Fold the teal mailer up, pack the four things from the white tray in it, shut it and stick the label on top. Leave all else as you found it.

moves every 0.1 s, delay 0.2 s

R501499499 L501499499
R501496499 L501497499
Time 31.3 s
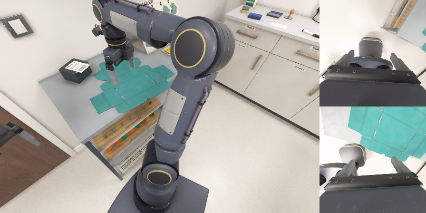C552 R465596367500600500543500590110e520535312 L410593278500600500543500590110e436533204 E435552

R500489498e500491500 L501490499e500491500
R500481498e501482500 L500481498e500482499
R501475499e500477500 L500475498e500477499
R501474499e500478500 L500475498e500478500
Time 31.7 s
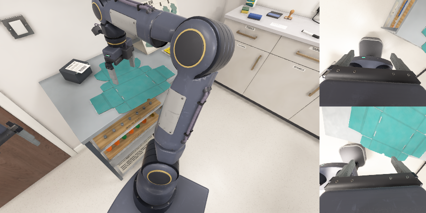C552 R465596367500600500543500590110e520535312 L410593278500600500543500590110e436533204 E435552

R500476499e500478500 L501477499e500479500
R500483498e500479500 L501483499e500479500
R501491498e500486499 L501491498e500486500
hold
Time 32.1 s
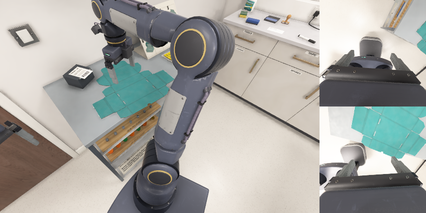C552 R465596367500600500543500590110e520535312 L410593278500600500543500590110e436533204 E435552

hold
hold
hold
R491505480500500500460 L497506488500500500460
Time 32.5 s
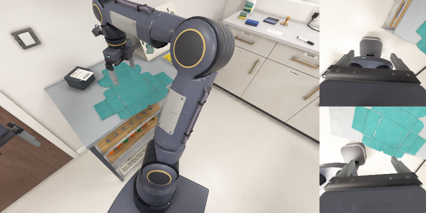C552 R465596367500600499543500590110e520535312 L410593278500600500543500590110e436533204 E435552

R482512462500500500460 L494514477500500500460
R477515452501500500460 L492517471501500500460
R477515453501501500460 L493517472501501500460
R478515454 L493517473500501500472
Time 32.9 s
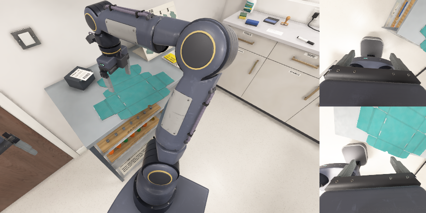C552 R458601355500600500543500590090e523536311 L408598270500600500543500590092e436532198 E435552

R477515454 L492517473
R477515453499500501500 L492517472
R477516453 L493517472
R478515454 L493517473
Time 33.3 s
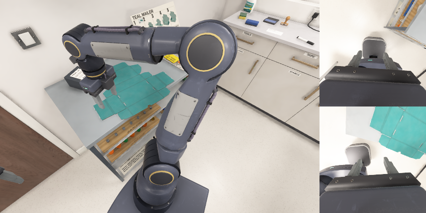C552 R448608336500600500544500590065e522536312 L404606259500600500544500590064e437532190 E435552

R479515455500501500500 L493517473
R478515455 L493517473500501500500
R478515455 L493516474
R478515454 L493517473
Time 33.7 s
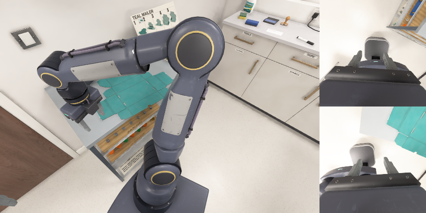C552 R439614317501600501545499589065e514534313 L401614248500600500544500590064e439533183 E435552

R478515454 L493517473
R478515456 L493516473500501501500
R480514458499501501500 L493516475
R487509472 L496510484
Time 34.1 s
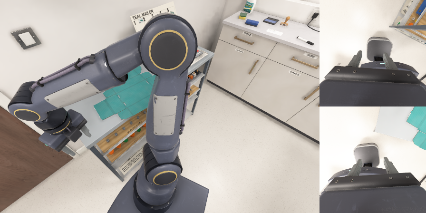C552 R429621298501600501545499589065e500533310 L397621237500600500545500589064e440533178 E435552

L500503494
hold
hold
hold
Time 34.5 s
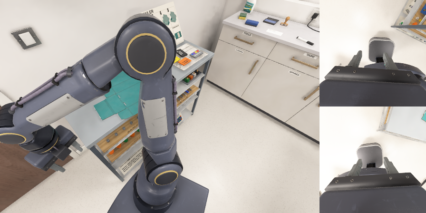C552 R426624291500600500546500589065e495533308 L396624233500600500546500589064e441533177 E435552

hold
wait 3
E507500
E528500
E559500
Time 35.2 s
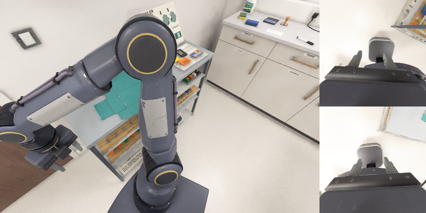C552 R426624291500600500546500589065e495533309 L396624234500600500546500589064e441533177 E436552

E594500
R501499499 L501499499 E622500
E640501
R501499499 E646501
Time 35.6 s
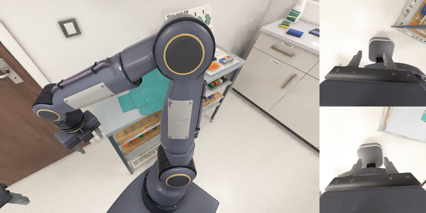C552 R449624312500600500573500569065e521533306 L403624267500600500572500569064e426533199 E455552

E641501
E621500
E591500
E554500
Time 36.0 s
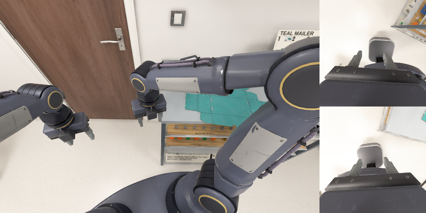C552 R504624327500600500599500516065e559532281 L440624316500600500599500516064e421533247 E489552

hold
hold
hold
hold
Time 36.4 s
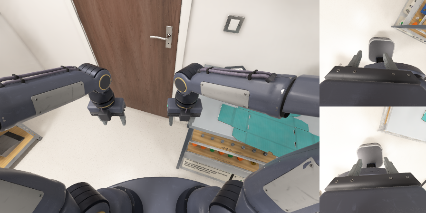C552 R521624324500600500600500497065e567532270 L456624326500600500600500497064e425533261 E500552

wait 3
B501495497
B503487491
B505477485
B506468479
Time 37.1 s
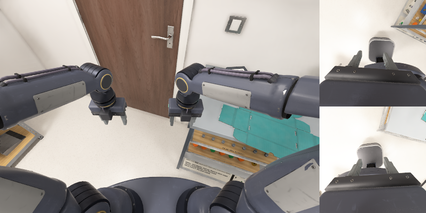C552 R522623324500600500600500497065e569532270 L457624326500600500600500497064e427533262 E500552

B508458473
B509451469
B510444465
B511440461
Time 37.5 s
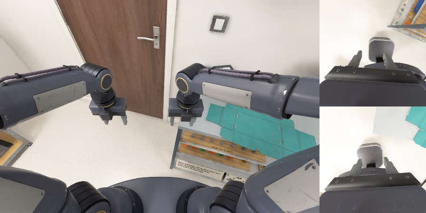C552 R522623324500600500600500497065e571532269 L457624326500600500600500497064e429533263 E500552

B512436458
B512432456
B512430455
B512430454
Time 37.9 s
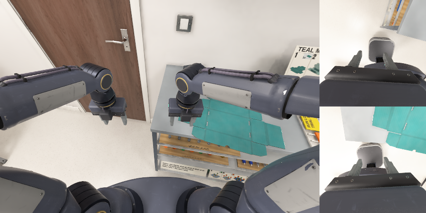C552 R522624324500600500600500497065e572532269 L457624326500600500600500497064e430533263 E500552

B511432456
B511435458
B511441462
B510446465
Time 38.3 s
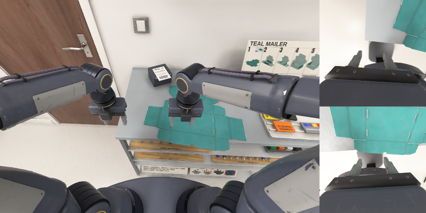C552 R522624324500600500600500497065e571532269 L457624326500600500600500497064e428533263 E500552

B509452469
B508460474
B506469480
B504477485
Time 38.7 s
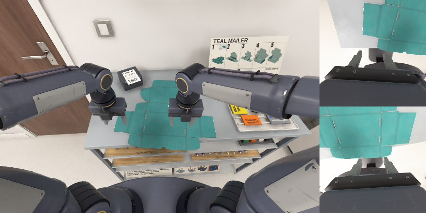C552 R521624324499600500600501497065e568532269 L456623326500600500600500497064e426533262 E500552

B502487492
hold
R498499499
hold
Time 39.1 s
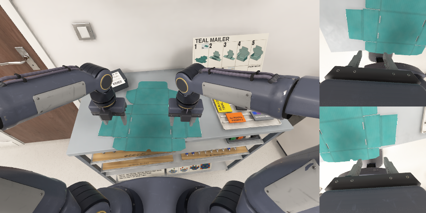C552 R521624324499600500600500497065e567532269 L456623326500600500600500497064e424533261 E500552

hold
hold
R493520505500500501500 L504520504500500499500
R486540511500499503500 L508540510500499497500
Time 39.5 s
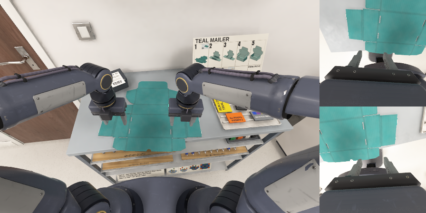C552 R522623324500600500600500497065e567532269 L457624326500600500600500497064e425533261 E500552

R484548514500499503500 L509549513500499497500
R485547514500500503500 L509548512500499497500
R485546512501500503500 L509546510500499497500
R487541511501499503500 L508540509500500497500
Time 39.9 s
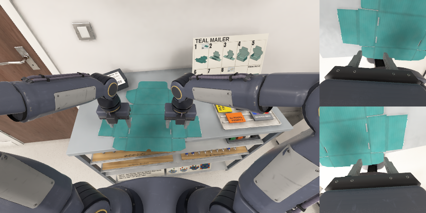C552 R516639329497600500600503498065e558535283 L460640330503600500600497498064e432534276 E500552

R491529506 L505528505501500498500
R496518502500500502500 L502517502
R499511499 L500510499
R500509499 L500508499
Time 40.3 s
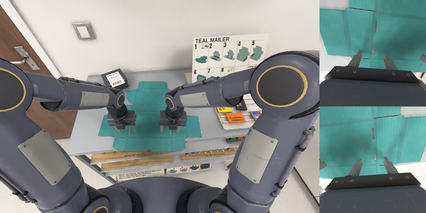C552 R512655333494600500600506499065e551539293 L463655333507600500600493499064e437537287 E500552

R500505500 L500505500
hold
hold
R506503502 L505503501
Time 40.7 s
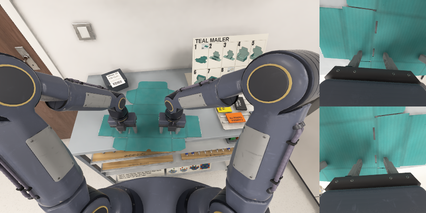C552 R511657333493600500600507499064e550540295 L462657334506600500600494499063e437538290 E500552

R511503504500499501500 L511502503
R516503508 L516502507500499498500
R519503513500499501500 L520502511
R520504519501499501500 L520503516500499498500
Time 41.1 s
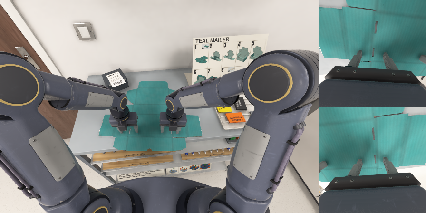C552 R514657335494600500600506499064e553540296 L465657335505600500600495499064e440538291 E500552

R517503522501498501500 L518503519
R515504524 L516502521500499498500
R513502522 L513501520
R510496511 L505495510
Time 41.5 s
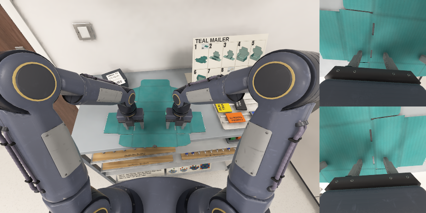C552 R521657342493600500600507501064e556542299 L471657342505600499600495501064e444541297 E500552

R510489496 L496488496
R514487478 L484488477
R521491465 L475492466
R522497466 L474497466
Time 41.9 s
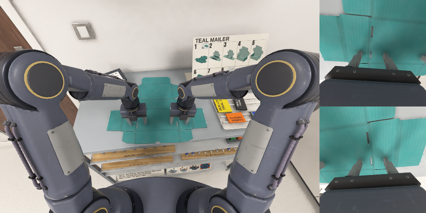C552 R525654344493600500600507501065e560540293 L472654343507600499600493502064e441539292 E500552

R518500473 L480499473500501500500
R510501485 L488501484
R503502494 L496502495
L499502499
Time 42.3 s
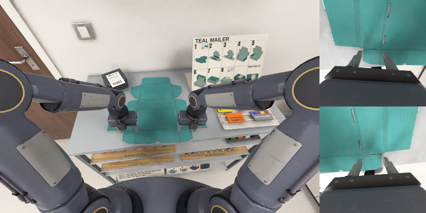C552 R534653331492600500600508501065e566537286 L462653331507600500600493501064e435536284 E500552

hold
hold
hold
R500504500500499500500 L500504496500499500500
R499509499500498500500 L500508494500497500500
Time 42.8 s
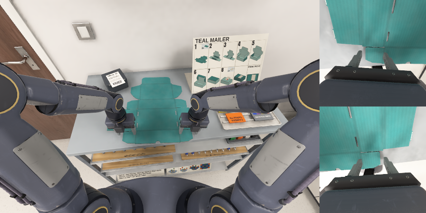C552 R534654331493600500600507501065e566537286 L462654330507600500600493501064e435536284 E500552

R499511499 L499510495
R500509499 L500509497
R500505499 L500506499
R500503499
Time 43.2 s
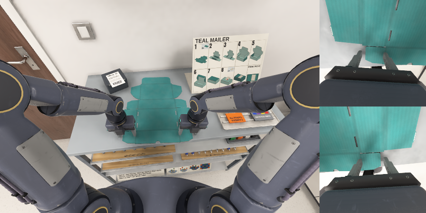C552 R534657331493600500600507503065e564538289 L461657329507600500600493504064e436537286 E500552

hold
hold
R496502499 L505502499
R493501499 L509501499
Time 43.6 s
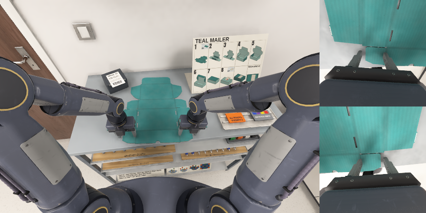C552 R534658331493600500600507503064e564538290 L462658329506600500600494504064e437537286 E500552

R490501499 L511501499
R490501499 L510501499
hold
R495500499 L504500499
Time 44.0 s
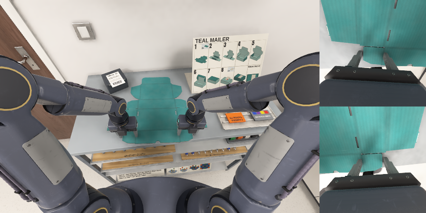C552 R531658331494600500600506503065e562538290 L464658329506600500600494504064e438537287 E500552

R495498499500499502500 L504498499
R495495499 L504495499
R495491499 L505491499
R494487499 L506487500501500498500
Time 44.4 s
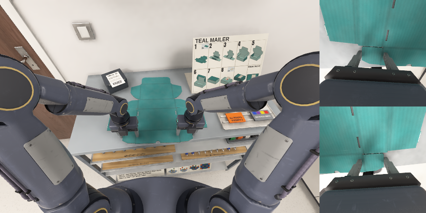C552 R531657331495600499600505504066e562538289 L464657328505600500600495504065e438537286 E500552

R492484499500500504500 L508484500501500496500
R489482499500500506500 L511482500501500494500
R486482499500500507500 L513482500501500493500
R488484499500500509500 L512484500501500492500
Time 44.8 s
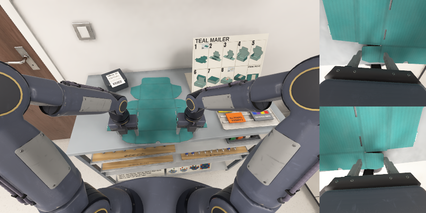C552 R530652331493600499600507503066e565537285 L465652328507600500600493504066e435535281 E500552

R504494499500500510500 L496493500500501491500
R521505500500500509500 L479505499500501491500
R520515500500500507500 L480515499501500492500
R509520499500500506500 L491521498501499494500
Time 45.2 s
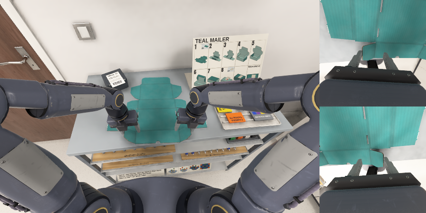C552 R530648331482598499598518503065e571537282 L465647329517599500599483503064e430535278 E500552

R502518499 L498518499
R500510499 L500510499500500499500
R500503499
hold
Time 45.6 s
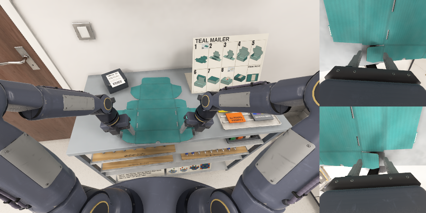C552 R534655331476597499597524503065e572539286 L461655328524597501597476504064e428537282 E500552

hold
hold
R492496498500500502500 L507497499500500498500
R484493497500500505500 L514493499500500495500
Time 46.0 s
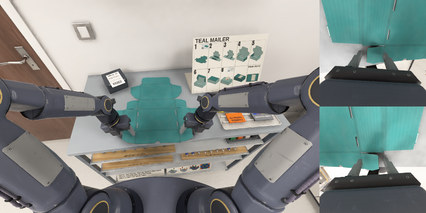C552 R534655331476597499597524503065e572539286 L461655328524597501597476504064e428537282 E500552

R483487497500500510500 L515487499501500490500
R486483498500500514500 L513482499501500486500
R482480498500500518500 L518480499501500482500
R481481498499500519477 L519482500501500481478
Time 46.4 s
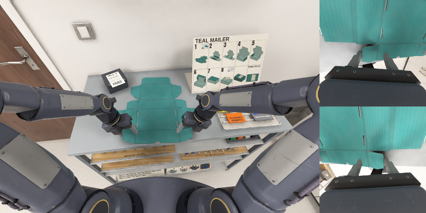C552 R528651330464593499593536503065e575539284 L467650328536593501593464503064e425537279 E500552

R482487499499500518500 L518487500500500482500
R483494499499500517500 L517494500500500483500
R480500499500500512500 L520500500501500488500
R475505498500500507500 L525505500501500493500
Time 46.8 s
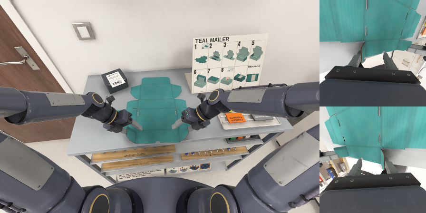C552 R521645330441581498581559502065e582541284 L474645329559581502581441503050e420539279 E500552

R476509497 L524509499
R481512498500500502500 L519512500
R487513498 L512513500500500499500
R494511499 L506511499
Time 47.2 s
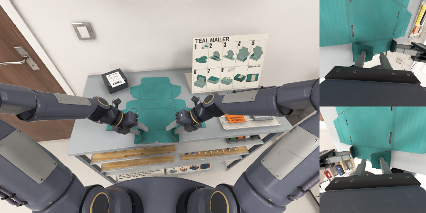C552 R511649330436577498577564503042e582545291 L484649329564577502577436503042e421542287 E500552

R498506499 L502506499
hold
hold
R505489499500500492500 L495489499500500507500
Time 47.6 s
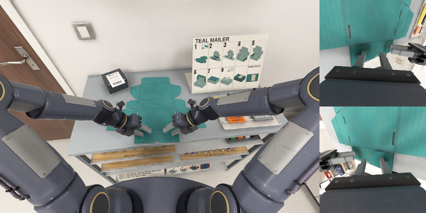C552 R510652330435576498576565503042e582547294 L485651329564577502577436503042e420543290 E500552

R511477500501500485500 L490478499499500515500
R515471501501500483500 L485472499499500518500
R519474504501500482500 L481474502499500518500
R523478509501500482500 L476477507500500518500
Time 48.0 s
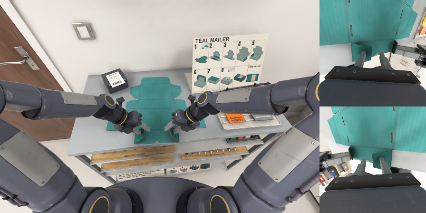C552 R514644330449586498586551503042e575539285 L481644329550586502586450503042e426537280 E500552

R525481514501500482522 L473481512500500517522
R524488525500500484500 L475488523499500516500
R519495535500500487500 L478495534499500514500
R516501544500500489500 L481501543499500512500
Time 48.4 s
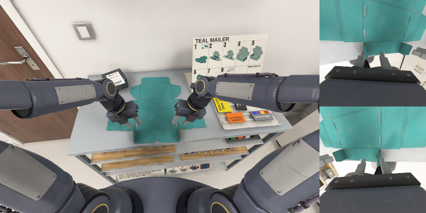C552 R523636337472596499596528504042e571536281 L471636335528596501596472503042e429535276 E500552

R514503547501500490500 L483503546500500510500
R512507548501500491500 L484507547500500509500
R509511547501500492500 L486511546500500507500
R507517545500500495500 L490517545501500505500
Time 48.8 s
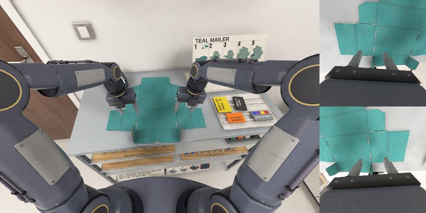C552 R530638356487599499599514504064e564541294 L464638354513599500599487504064e436539290 E500552

R505523542500500497500 L493523542501500503500
R503529533501500498500 L495529533501500502500
R501532522 L497532522
R500526511 L499526511
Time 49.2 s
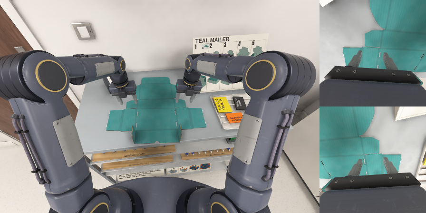C552 R532648374493600499600508504064e558551309 L460648371507600499600493503064e441548306 E500552

R500518503 L500518503
R500512500 L500512500
R500509499 L500509499
R500505499 L500505499
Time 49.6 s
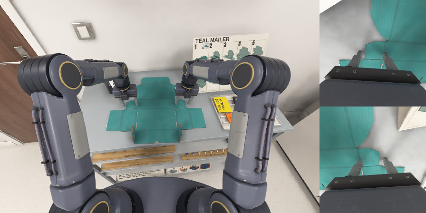C552 R532657377493600500600507504064e557556314 L460657375507600500600493503064e442553312 E500552

hold
R500503499
hold
R499502499
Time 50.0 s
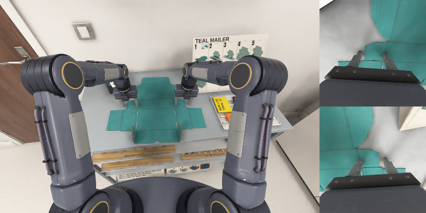C552 R532658378493600500600507504064e557556315 L460658375507600501600493503064e442553312 E500552

R494502499 L503502500
R489501500500501501500 L506501502
R487501500 L509501502
R489501500 L509501501500501499500
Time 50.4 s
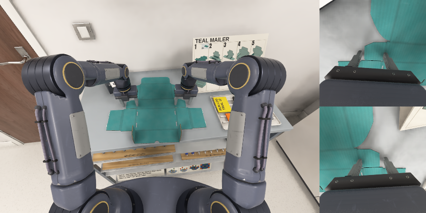C552 R531658378494600500600506503064e555556316 L460658376506600500600494504064e443554313 E500552

R492501499 L507501500
R495500499 L505500499
R495498499 L505498499
R495495499 L505495499
